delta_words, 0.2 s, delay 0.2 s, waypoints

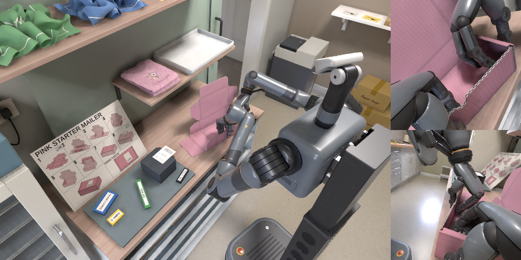R 257 1029 1115, 14 90 -41, -82 -13 -56, 28, tips 17 25 123, 26 69 124, 6 71 124, -15 71 121. L 165 1044 1024, 6 99 -13, 44 -14 -89, 0, tips 15 -26 122, 23 -41 121, 6 -40 121, -13 -47 121. Base. Camera 1933, 0 71 71, 100 0 0

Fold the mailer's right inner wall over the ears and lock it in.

R up 3 away 1 tipaway 1 close 8t500499500i500500501m500500501r500499500 L down 2 tipaway 0t503479494i499511494m500500500r500499500 B500500500
